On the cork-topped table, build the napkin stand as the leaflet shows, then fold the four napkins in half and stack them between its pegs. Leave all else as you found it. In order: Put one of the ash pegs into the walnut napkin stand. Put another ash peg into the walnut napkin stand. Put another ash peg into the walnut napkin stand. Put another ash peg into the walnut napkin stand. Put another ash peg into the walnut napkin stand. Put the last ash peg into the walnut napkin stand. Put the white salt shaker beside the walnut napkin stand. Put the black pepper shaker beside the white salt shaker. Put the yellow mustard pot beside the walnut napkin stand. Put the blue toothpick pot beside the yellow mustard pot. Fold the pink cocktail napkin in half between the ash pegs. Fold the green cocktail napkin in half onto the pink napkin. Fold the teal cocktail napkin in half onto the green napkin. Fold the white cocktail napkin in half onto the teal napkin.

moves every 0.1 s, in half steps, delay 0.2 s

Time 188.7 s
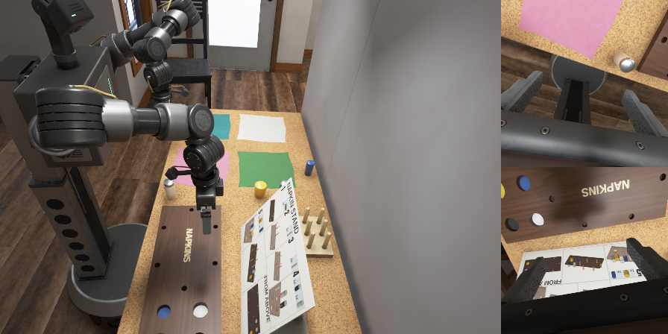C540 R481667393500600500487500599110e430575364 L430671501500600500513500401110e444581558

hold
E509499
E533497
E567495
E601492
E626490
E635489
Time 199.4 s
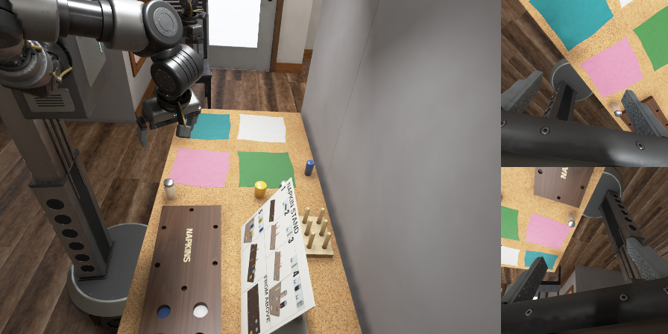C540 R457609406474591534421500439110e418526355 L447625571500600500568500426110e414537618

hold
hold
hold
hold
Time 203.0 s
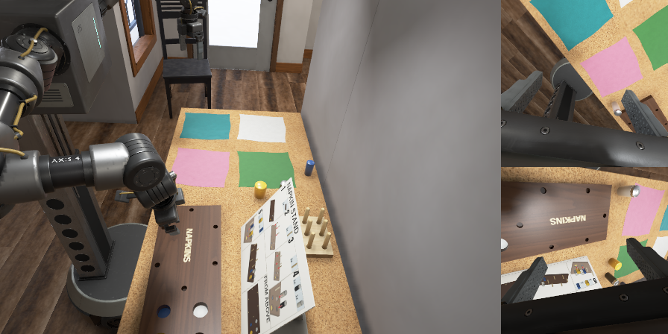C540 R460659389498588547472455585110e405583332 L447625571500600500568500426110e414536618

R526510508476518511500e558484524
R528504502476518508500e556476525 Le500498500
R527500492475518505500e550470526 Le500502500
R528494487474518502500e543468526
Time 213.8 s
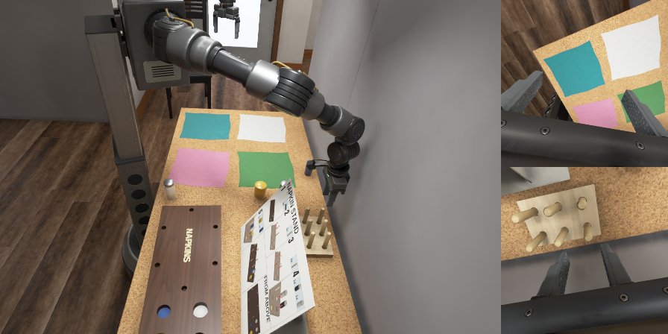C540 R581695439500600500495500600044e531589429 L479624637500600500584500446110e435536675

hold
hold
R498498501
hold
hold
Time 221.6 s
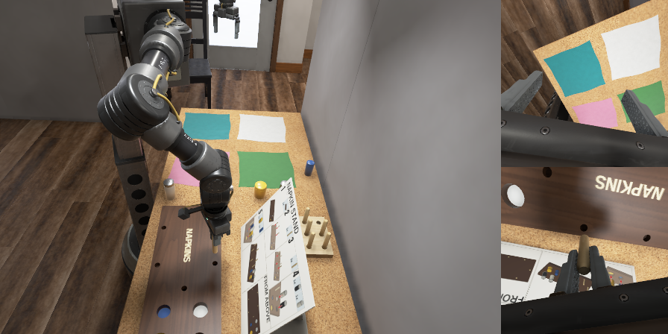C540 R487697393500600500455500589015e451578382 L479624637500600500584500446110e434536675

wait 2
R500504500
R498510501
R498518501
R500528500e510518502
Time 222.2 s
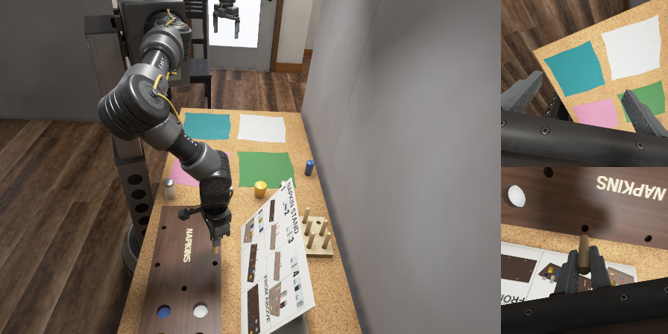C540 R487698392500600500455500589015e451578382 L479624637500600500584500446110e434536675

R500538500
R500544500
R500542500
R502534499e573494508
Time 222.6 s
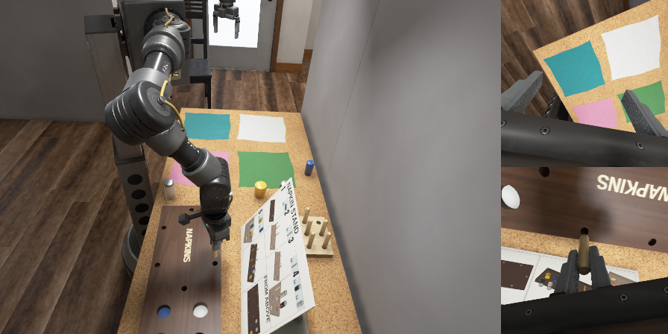C540 R487705393500600500455500589015e455583382 L479624637500600500584500446110e435536675

R500524500502500499500e581482510
R497516504e568486510
R499508503e525498505
hold
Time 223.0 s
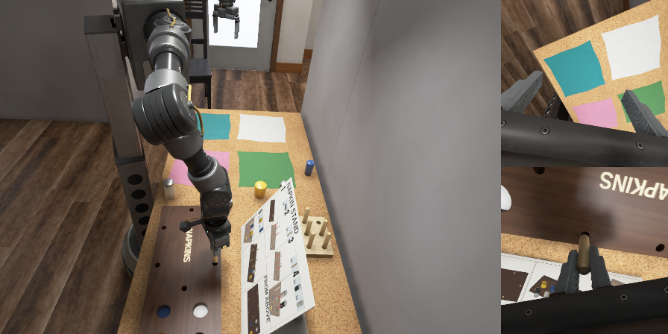C540 R487710392500600500455500589015e467581383 L479624637500600500584500446110e435536675

hold
hold
hold
hold
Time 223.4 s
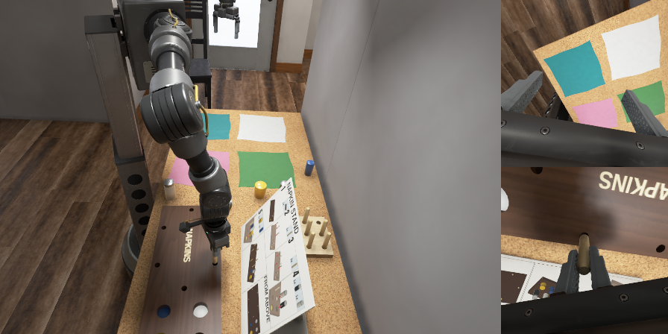C540 R487711393500600500455500589015e468581383 L479624637500600500584500446110e435536675

hold
hold
R500498500
hold
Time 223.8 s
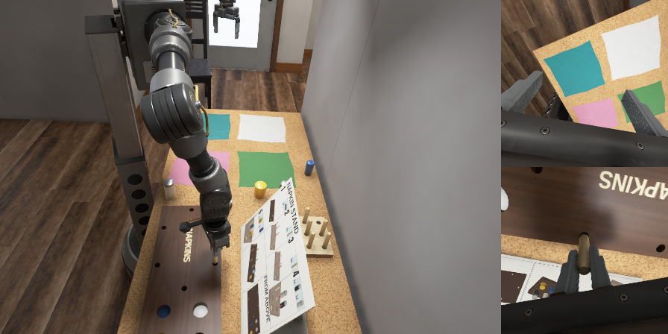C540 R487711393500600500455500589015e468581383 L479624637500600500584500446110e435536675

hold
R500500500
hold
R500502500
R500506500e520498503
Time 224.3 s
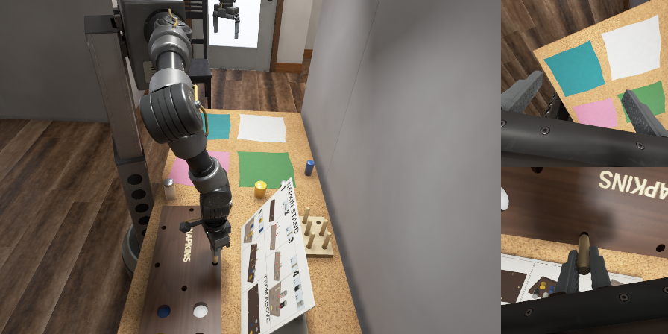C540 R487710393500600500455500589015e468581383 L479624637500600500584500446110e435536675

R500508500e528500506
R500510500e530502507
R500510500e526504507
R501510502e526506507
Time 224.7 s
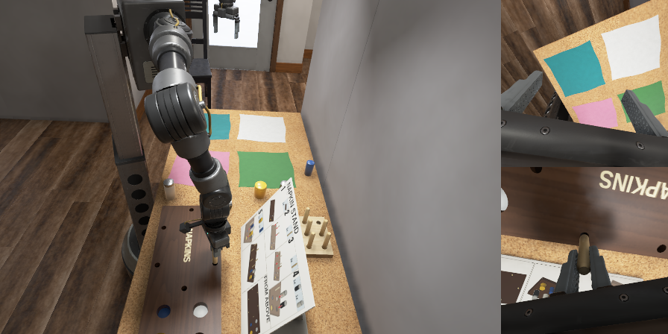C540 R487711393500600500455500589015e472581384 L479624637500600500584500446110e434536675

R498510501
R500510500
R500510500
R500510500
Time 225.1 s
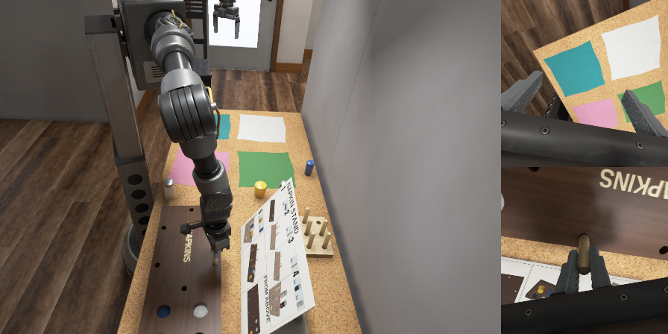C540 R487714393500600500455500589015e477582385 L479624637500600500584500446110e435536675

R500510500
R500510500
R500510500
R500510500
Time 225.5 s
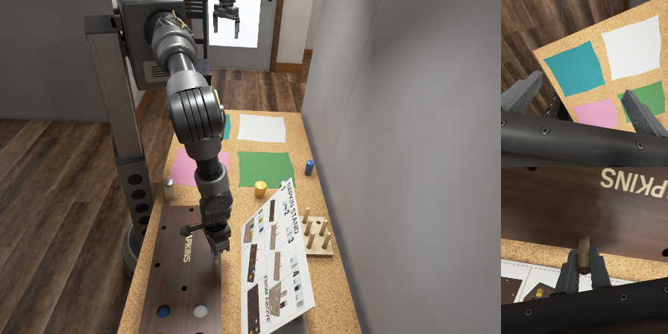C540 R487716393500600500455500589015e480584387 L479624637500600500584500446110e435536675

R500510500
R500500500
hold
hold
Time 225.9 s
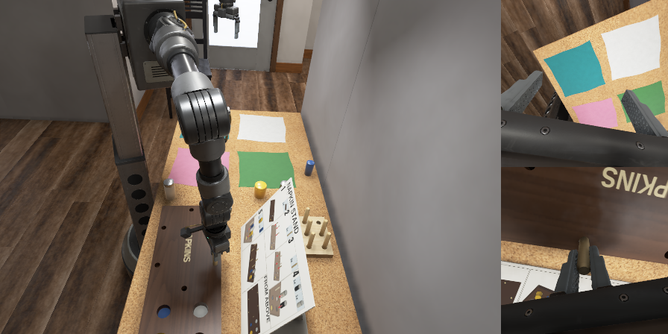C540 R487717393500600500455500589015e482584387 L479624637500600500584500446110e435536675

hold
hold
hold
hold
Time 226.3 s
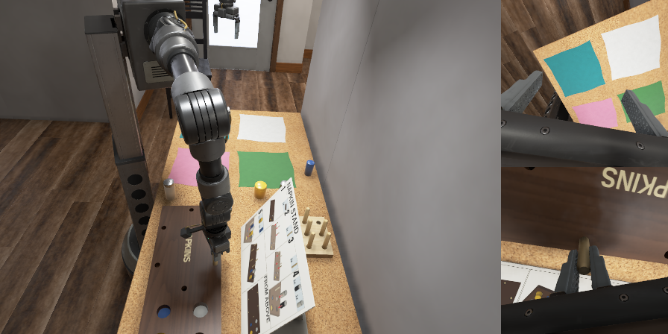C540 R487717393500600501455500589015e482584387 L479624637500600500584500446110e435536675

R500504500
R500510500
R500512500
R500514500
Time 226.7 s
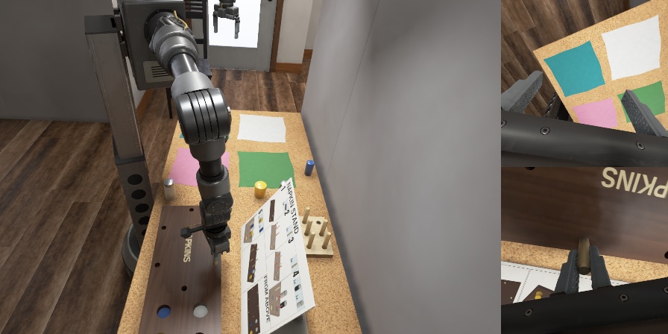C540 R487717393500600500455500589015e482584388 L479624637500600500584500446110e435536675

hold
R502514499
R502514499
R502514499
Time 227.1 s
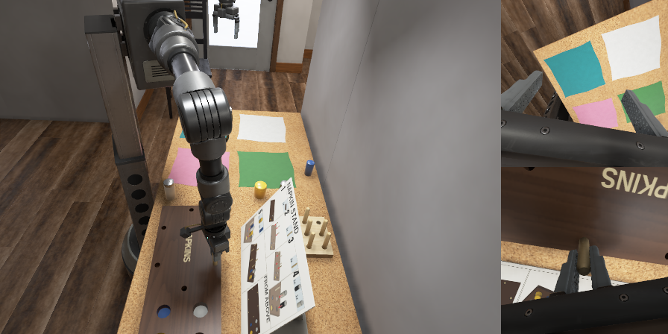C540 R487717393500600500455500589015e483585388 L479625637500600500584500446110e435536675

hold
R500514500
hold
R502514499
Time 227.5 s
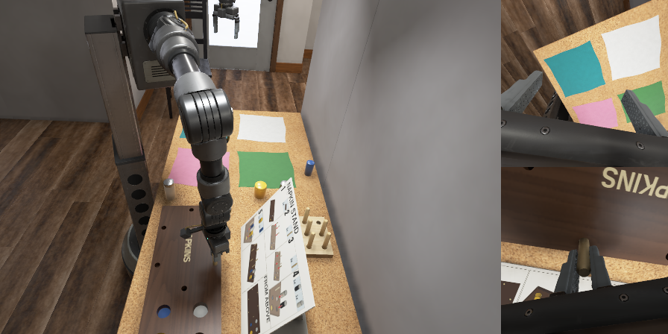C540 R487718393501600500455500589015e484585388 L479625638500600500584500446110e435536675

hold
R503514501
hold
hold
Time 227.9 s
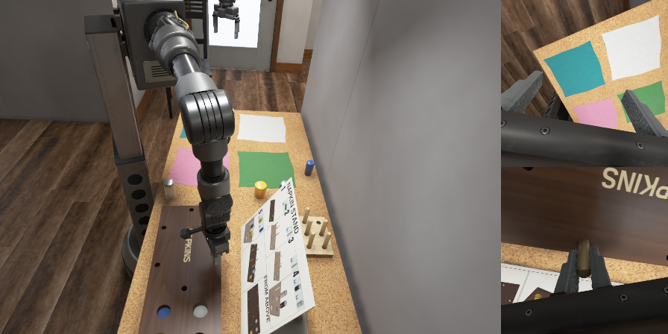C540 R487718393500600500455500589015e485586388 L479625637500600500584500446110e435536675

hold
R502510499
R502508499
R502506499
R502504499
hold
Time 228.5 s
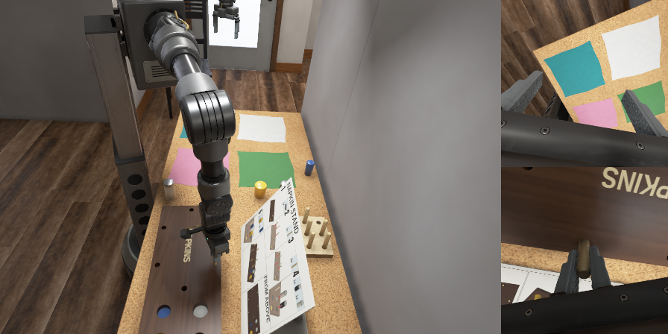C540 R487718393500600500455500589015e485586388 L479625637500600500584500446110e435536675

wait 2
R500502500
R502500499
hold
R503498501
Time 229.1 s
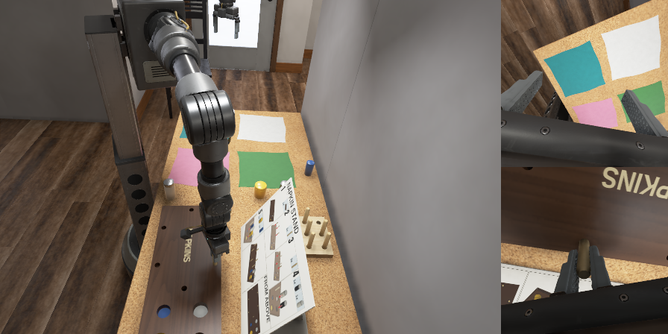C540 R487718393500600500455500589015e484586388 L479624637500600500584500446110e434536675

R501498502
hold
hold
hold
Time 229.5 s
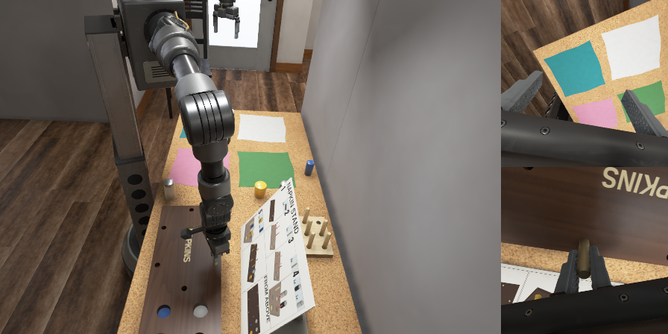C540 R487718393500600500455500589015e484586388 L479624637500600500584500446110e435536675

R500498500
R500496500
hold
R500496500
hold
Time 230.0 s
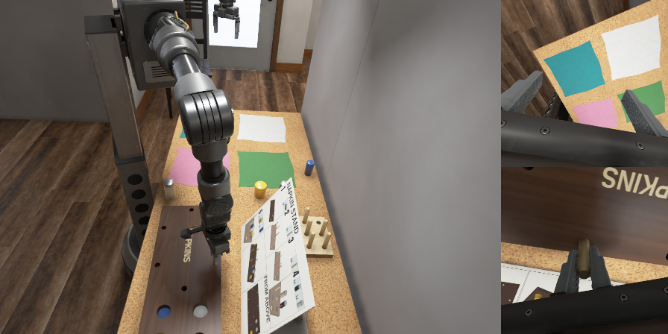C540 R487718393500600500455500589015e483585388 L479624637500600500584500446110e435536675

hold
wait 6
R500502500
R500504500
R500506500
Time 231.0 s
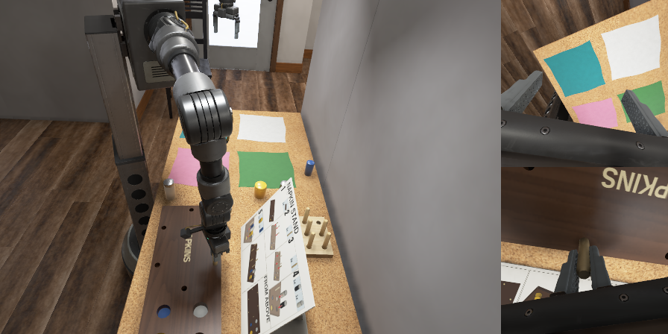C540 R487717393500600500455500589015e483585388 L479624637500600500584500446110e435536675

R500508500
R500508500
R500500500
hold
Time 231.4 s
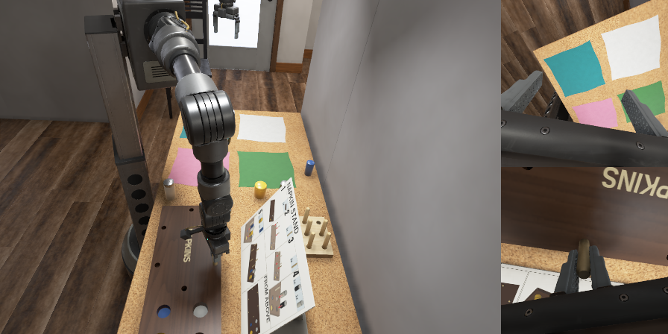C540 R487718393500600500455500589015e485586388 L479624637500600500584500446110e435536675

hold
hold
hold
hold
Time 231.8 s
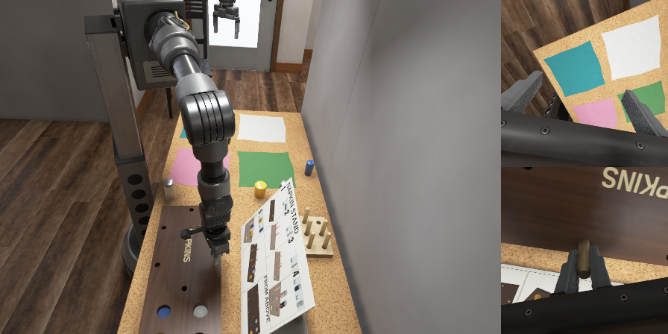C540 R487718393500600501455500589015e484586388 L479624637500600500584500446110e435536675

R500500500500500500527
hold
hold
hold
hold
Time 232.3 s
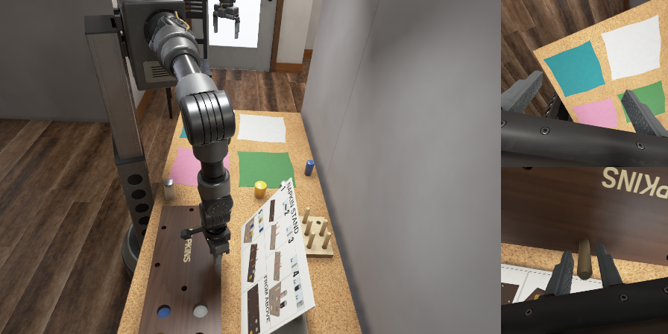C540 R487718393500600501455500589042e484586388 L479624637500600500584500446110e435536675

hold
R498492501
R498482501
R498464501
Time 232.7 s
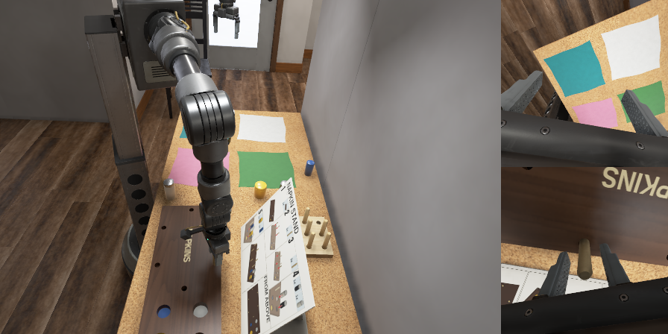C540 R487718393500600501455500589042e484585388 L479624637500600500584500446110e435536675

R500448500e451456482 Le500500500
R501428502e442444482
R502420508
R509428531500502500500
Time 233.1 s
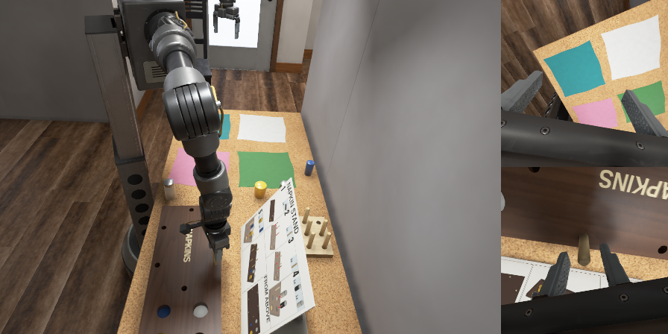C540 R487709393500600501455500589042e475578385 L479624637500600500584500446110e435536675

R516446557500504500500
R521462581500506500500
R525472593499508503500
R527476598499508503500
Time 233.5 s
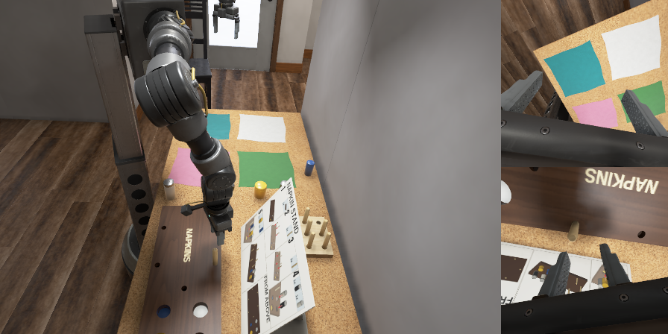C540 R489697402501600500457500590042e468571384 L479624637500600500584500446110e435536675

R527478598500508500500
R525478597500508500500
R525476597500508500500
R527476596500508500500
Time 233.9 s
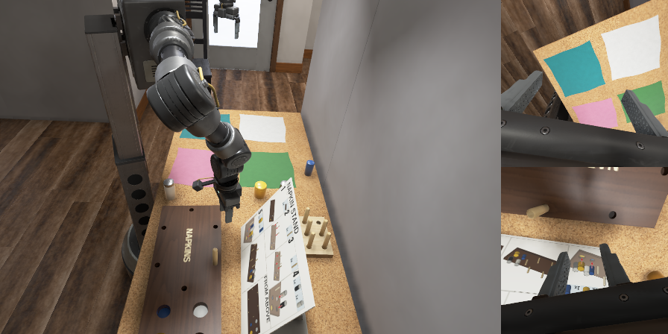C540 R495693420500600500462500592042e475575385 L479624637500600500584500446110e435536675

R532478594500508500500
R543484588500508500500
R555488582500510500500
R566492576500510500500
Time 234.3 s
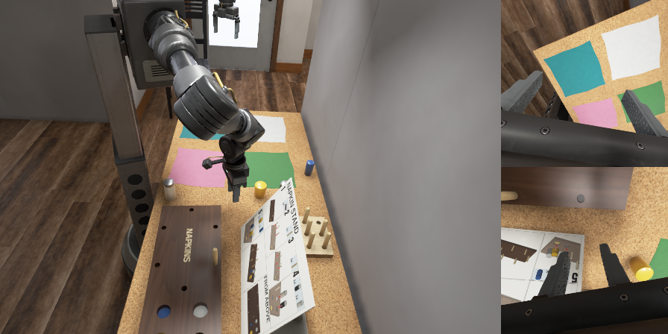C540 R501688438500600500467500594042e488582390 L479624637500600500584500446110e435536675

R571492574501510502500
R570494572501510502500
R572494571500510500500e578524561
R575494567497510499500e576518562
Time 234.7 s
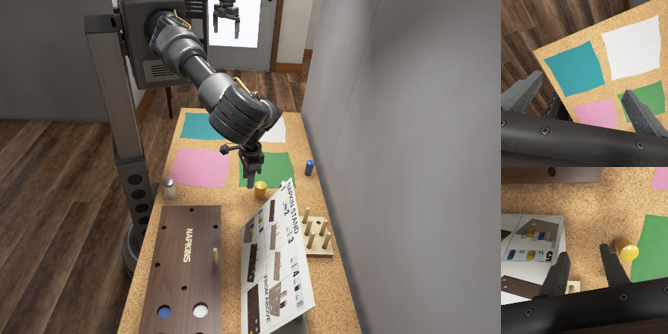C540 R514687452499600500473499596042e504589399 L479624637500600500584500446110e435536675

R580494560497510499500e568510559
R586500541500510500500e550506549
R593506520500510500500e534504536
R596510503500510500500e526504529
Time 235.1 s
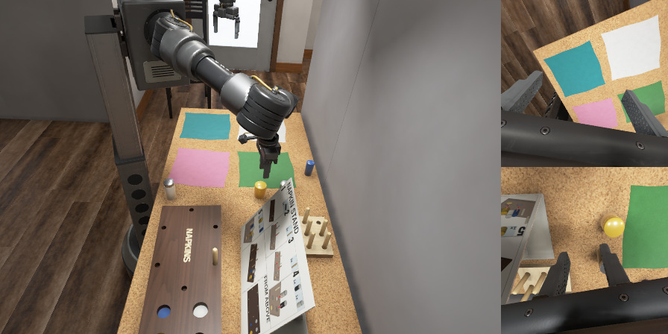C540 R530686464500600500480500598042e517592410 L479624637500600500584500446110e434536675

R599512497500510500500e527502531
R603512495500510500500
R603510495499510498500
R602512498499510498500
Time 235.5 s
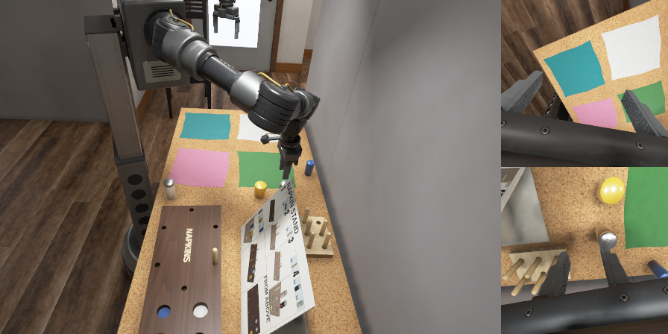C540 R548688463499600500486500599042e522593416 L479624637500600500584500446110e434536675

R597512493501510497500
R585518477501508497500
R571526455499506498500
R556534433
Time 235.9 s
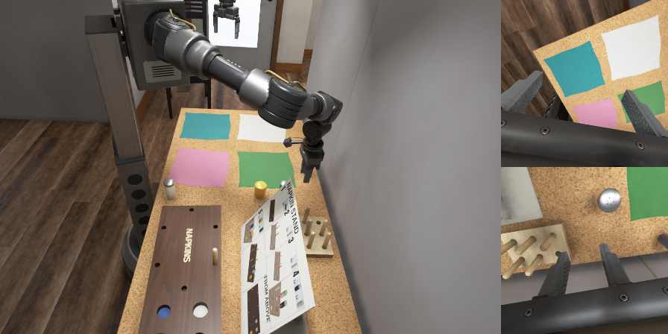C540 R567691461499600500493500600042e528595424 L479624637500600500584500446110e434536675

R545538421
R538538411
R535536410e502514508
R526532410e501512506
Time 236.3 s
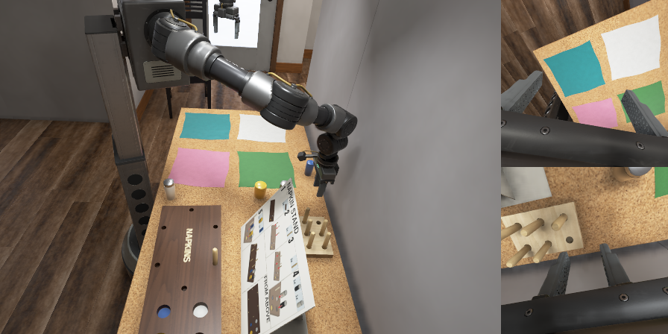C540 R576697449499600500494500600042e529597426 L479624637500600500584500446110e434536675

R520530411
R511542425
R507554447
R503564474500500500500
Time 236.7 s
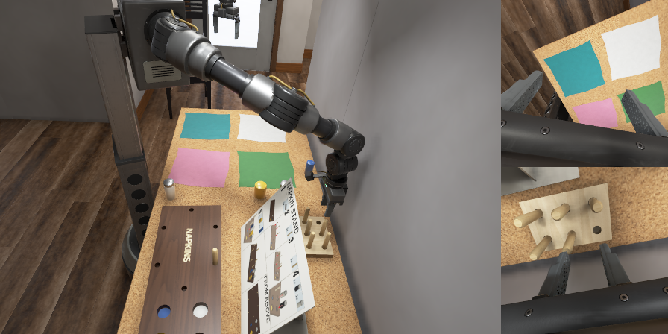C540 R580703432499600500494500600042e529600428 L479624637500600500584500446110e434536675

R500560491
R500546500
R500530500
R500514500
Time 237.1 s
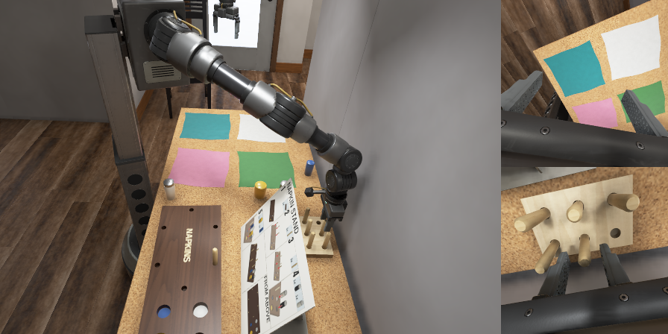C540 R581716427499600500494500600042e530611437 L479624637500600500584500446110e434536675

hold
hold
R500500500
hold
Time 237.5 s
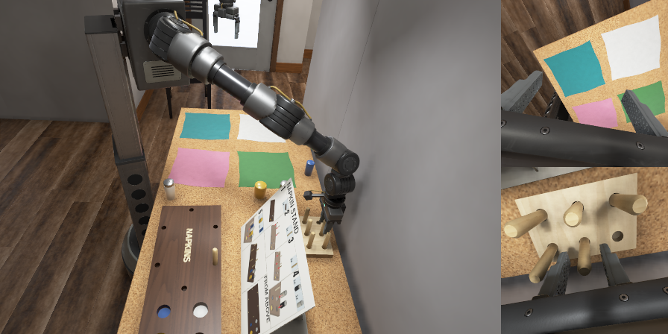C540 R581717427499600500494500600042e530613438 L479624637500600500584500446110e435536675

hold
R500500500500500500460
R500500500500500500460
R500500500500500500460
R500498500500500500469
hold
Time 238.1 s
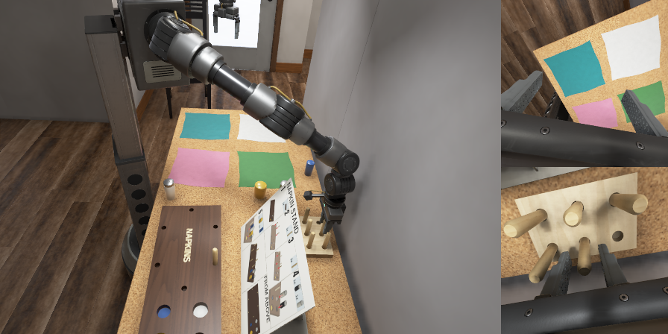C540 R581717427499600500494500600024e530613439 L479624637500600500584500446110e435536675

hold
R498500501
hold
hold
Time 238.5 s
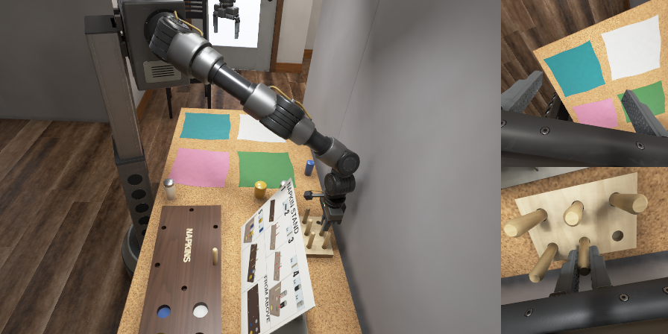C540 R581717427499600500494500600015e530613438 L479624637500600500584500446110e435536675

hold
R500492500
R500482500
R500464500
R498448501
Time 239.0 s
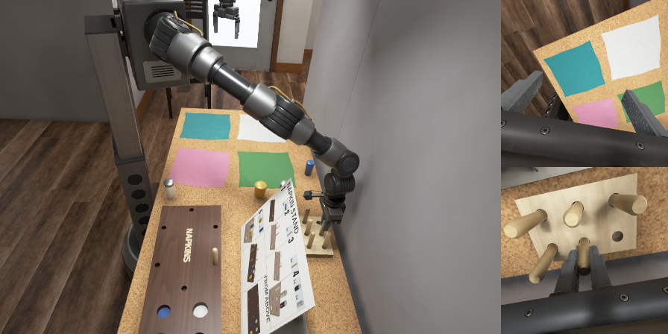C540 R581717427499600500494500600015e530613438 L479624637500600500584500446110e434536675

R498434510
R498428523
R497438551
R493452575e501462488
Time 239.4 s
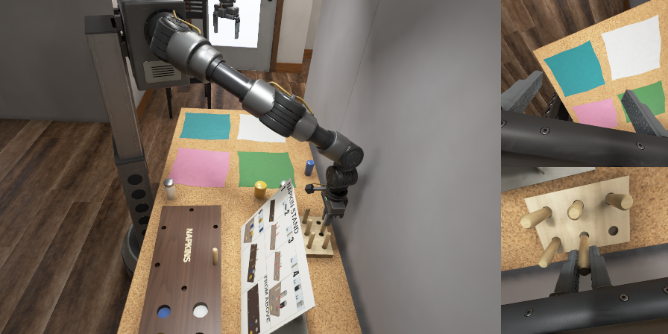C540 R581707428500600500494500600015e528603429 L479624637500600500584500446110e435536675

R487462590500498500500
R478462590500496500500
R471460589500494500500
R463458586500492500500
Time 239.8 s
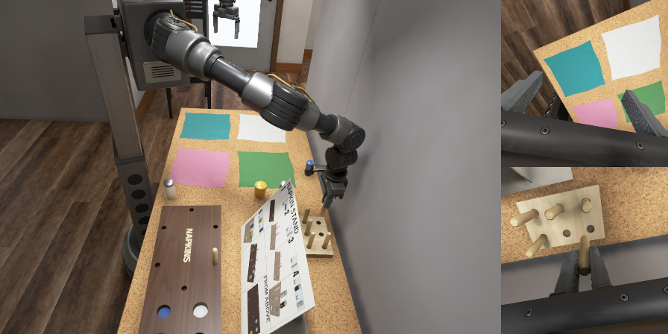C540 R579697442500600500493500600015e529597426 L479624637500600500584500446110e434536675

R459458583503490501500
R456460576503488501500
R444470558501488502500
R428480539498488501500e486486478
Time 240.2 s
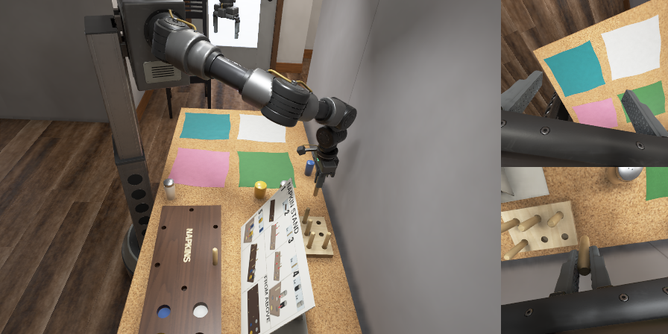C540 R573689459501600500488500599015e529594426 L479624637500600500584500446110e434536675

R414488517500488500500e477490464
R403494502501486502500e472490458
R396498494501486502500
R396498494501488502500
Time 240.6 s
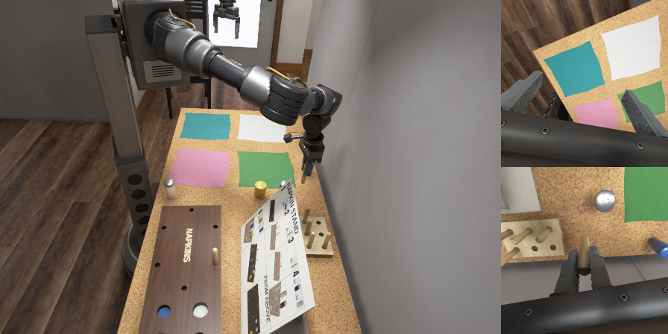C540 R559685466501600500480501598015e525592420 L479625637500600500584500446110e435536675

R397498496501488502500
R399498495501488502500
R399498495501488502500
R398498494500488500500
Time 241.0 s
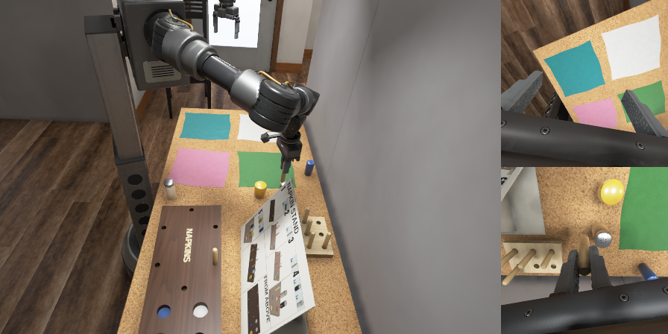C540 R539685465501600500472500596015e519592412 L479624637500600500584500446110e435536675

R402500487500488500500
R408506477500488500500
R417514459501490502500
R424520444499492503500
